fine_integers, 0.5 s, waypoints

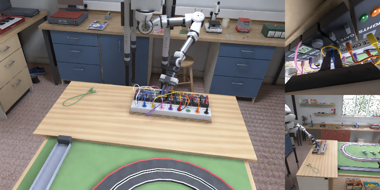R 612 182 62, 64 -24 -73, 36 93 1, 12. Base. Camera 1780 203 890, -80 -11 -58, -15 99 2
61245,18210,6172,4374,23570,-1617,1192,0,0,0

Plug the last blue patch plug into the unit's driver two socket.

61303,18134,5307,4362,23786,-1626,0,17,1,-1
